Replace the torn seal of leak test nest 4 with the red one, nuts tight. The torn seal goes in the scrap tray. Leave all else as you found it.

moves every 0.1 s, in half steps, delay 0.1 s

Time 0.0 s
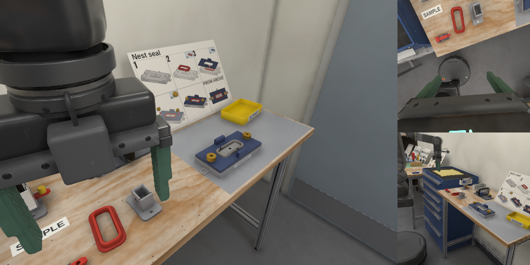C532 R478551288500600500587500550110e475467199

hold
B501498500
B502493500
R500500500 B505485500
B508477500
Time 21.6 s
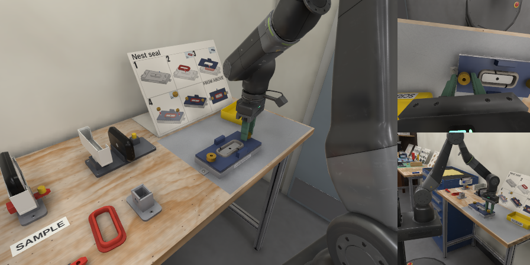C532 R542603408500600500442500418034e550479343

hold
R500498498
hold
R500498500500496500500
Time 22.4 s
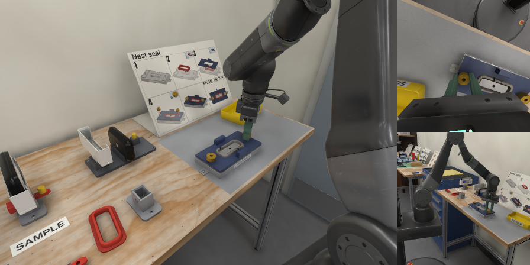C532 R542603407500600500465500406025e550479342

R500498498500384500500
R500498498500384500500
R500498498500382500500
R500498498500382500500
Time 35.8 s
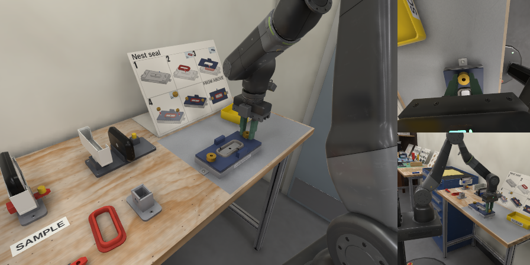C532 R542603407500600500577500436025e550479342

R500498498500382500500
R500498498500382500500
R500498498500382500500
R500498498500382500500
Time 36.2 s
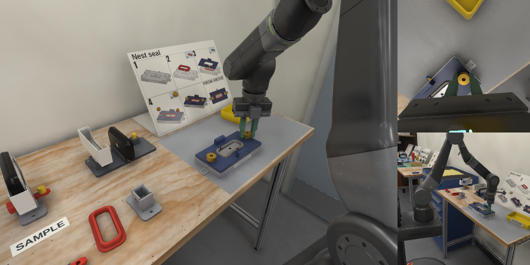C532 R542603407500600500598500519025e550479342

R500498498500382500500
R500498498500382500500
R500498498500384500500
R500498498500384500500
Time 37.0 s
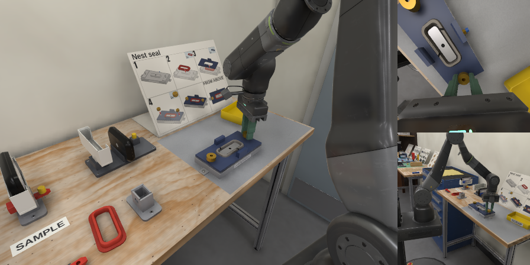C532 R542603408500600500471500596025e550479342

R500498498500382500500
R500496498500382500500
R500492498500390500500
R500490498500402500500
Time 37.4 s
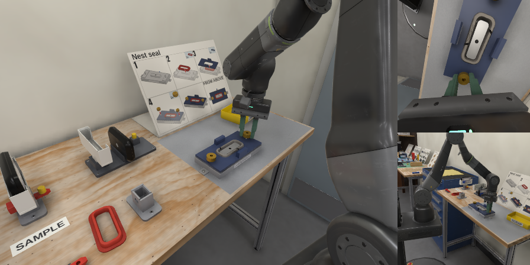C532 R542602408500600500404500528025e550479342

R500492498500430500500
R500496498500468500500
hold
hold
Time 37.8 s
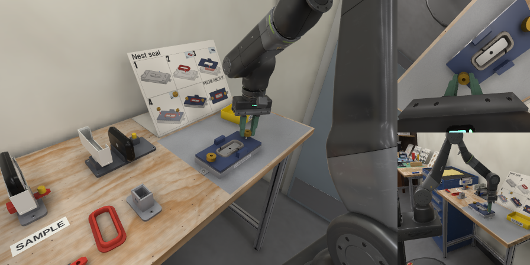C532 R542601408500600500401500486025e550479341

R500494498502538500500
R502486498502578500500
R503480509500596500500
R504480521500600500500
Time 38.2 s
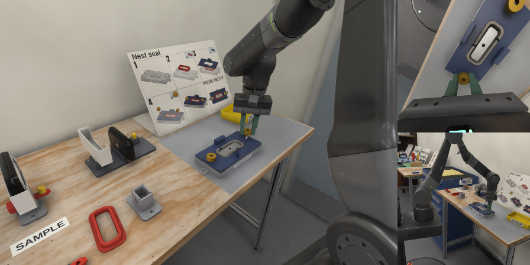C532 R542600408500600500403500524025e551478340

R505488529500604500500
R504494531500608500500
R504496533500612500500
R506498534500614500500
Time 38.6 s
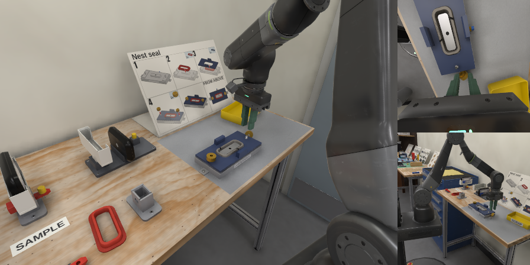C532 R543597415500600500450500587009e551479343

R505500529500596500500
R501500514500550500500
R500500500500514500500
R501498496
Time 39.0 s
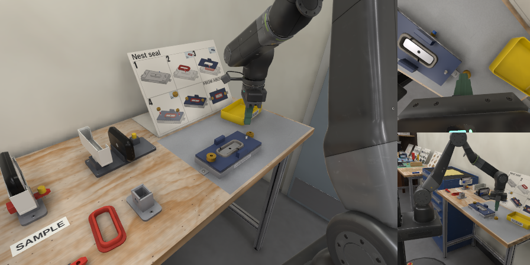C532 R544598420500600499502501600000e551482347

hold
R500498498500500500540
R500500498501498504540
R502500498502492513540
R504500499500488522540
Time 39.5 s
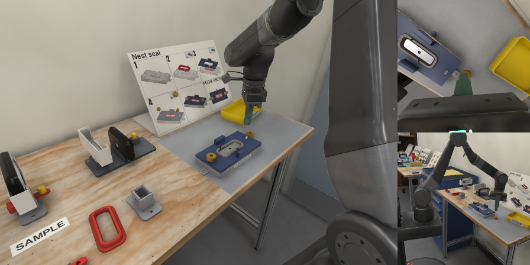C532 R544598420499600500503500600000e551482347

R506502501499484530540
R506506501498482532523
R506508501498480532500
R506508501496480534500
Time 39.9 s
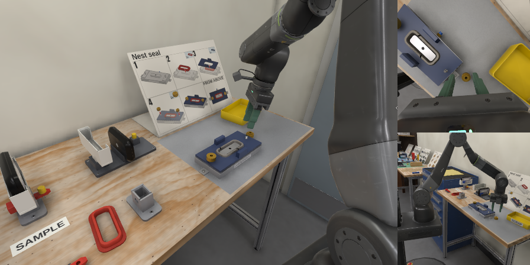C532 R545599420479598498491500600042e556482349

R506510501494482533500
R506512501494482533500
R506514499492482533500
R506516499490482533500
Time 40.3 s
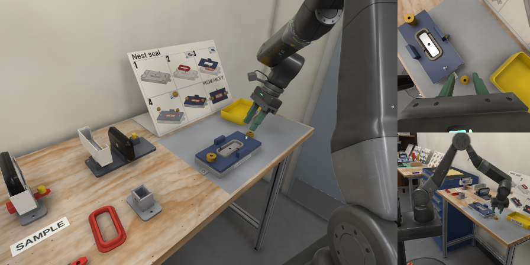C532 R546601421456589489477500597042e563487357

R506516499490480531500
R504514499491482527500
R500512498492486523500
R501512496493492515500
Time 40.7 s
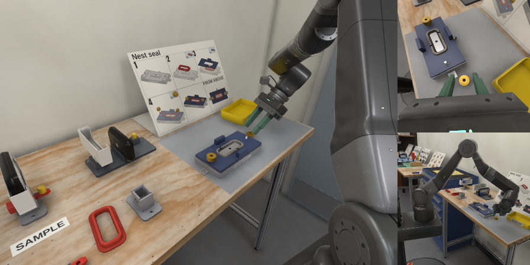C532 R547605421439576476463500593042e569495368

R499516496
R498518498
R498514498
R500508498
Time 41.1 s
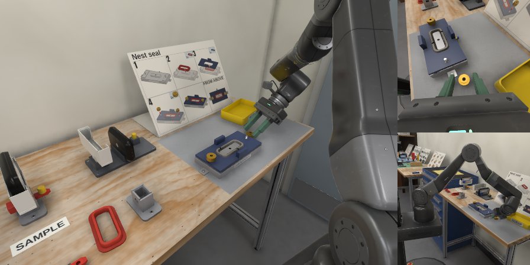C532 R547608421435571471460500592042e571500373

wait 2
R498498498500500500495
hold
R496498497
hold
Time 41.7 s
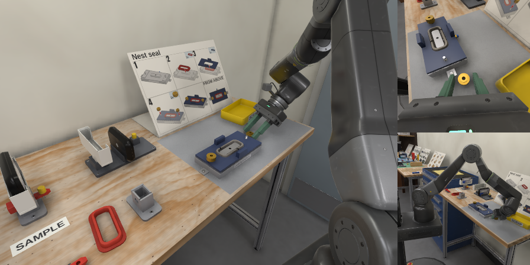C532 R547610421435571471460500592042e571501374

R499498496500500500495
hold
R500500498502500500495
hold
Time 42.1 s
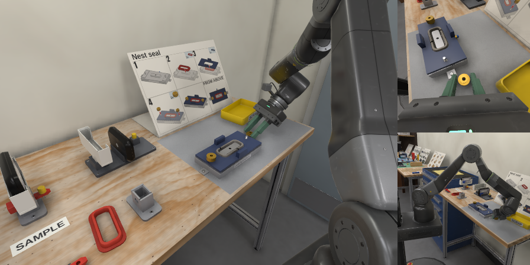C532 R547610421435571471460501592032e570501374

R498498498500500500495
hold
R498498498500500500495
R500498498500500500504
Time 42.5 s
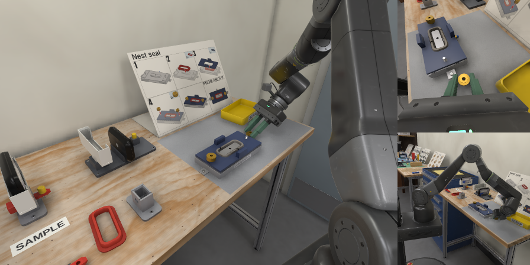C532 R547610421435571471460500592027e571501374

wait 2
R498494498
R498488498502500498500
R502488498503498492500
R508492499507496483500
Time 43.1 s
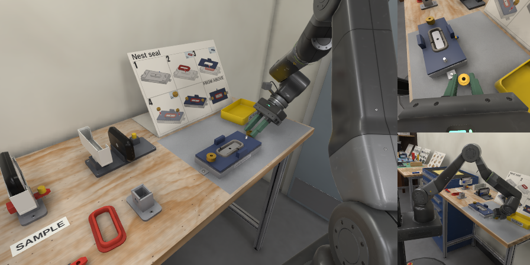C532 R547608421436572472460500591027e570500373

R512494502513494476500
R512492502516492470500
R514492503516492466500
R516494503519492465500
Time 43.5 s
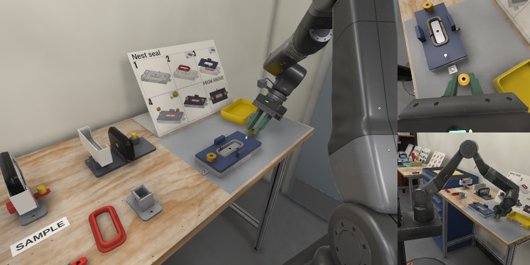C532 R550607422452585476455500589027e567495368

R515494505518492467500
R515494505518492467500
R515496505518492467500
R516496503520492467500
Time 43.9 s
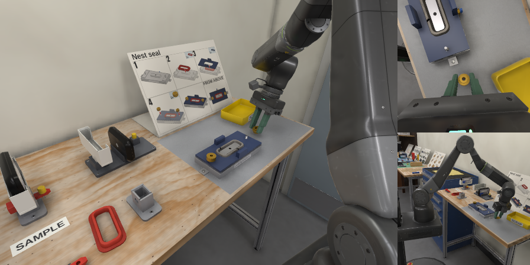C532 R553606423477596486450500586027e561490361

R516496503520492469500
R516498503520490469500
R515500505522492467500
R516500503522492467500
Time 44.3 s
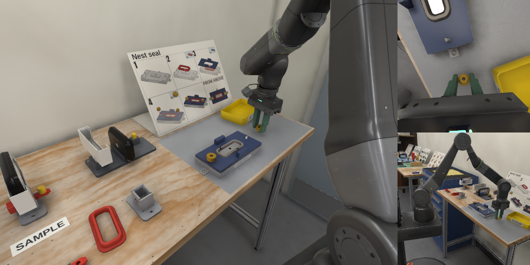C532 R557606425497600498445500583027e556486356

R518500503522492469500
R517502505522492469500
R517502505524492470500
R517502505523492472500
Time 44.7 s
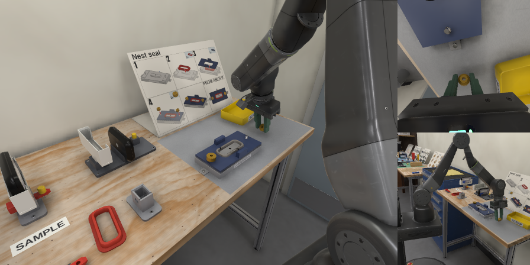C532 R560607426521597515440500580027e551485352

R518504503523492472500
R517506505523492472500
R517504505525490472500
R517504505525490474500
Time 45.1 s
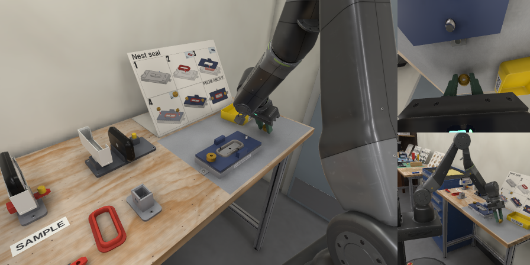C532 R565608428541584535435501576027e549486353

R513504504522492478500
R509502504517496485500
R506502501510498492500
R502506498
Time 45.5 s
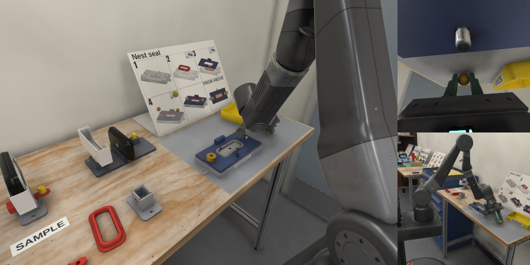C532 R567609429551571548431500573027e549488357

hold
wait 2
R500500498
hold
hold
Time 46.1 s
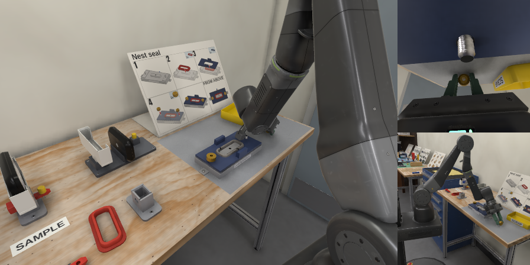C532 R567610429551571549431500572027e549489358

R500500498500500500515
hold
hold
hold
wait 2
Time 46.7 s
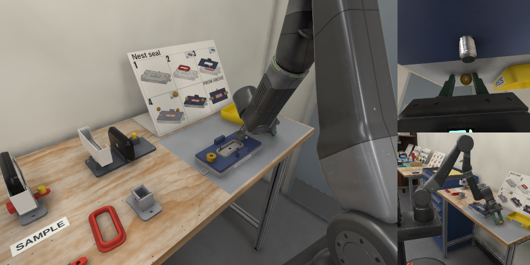C532 R567610429551571549431500572041e549489358

hold
hold
R500498500495500507500
R500496500487500514500
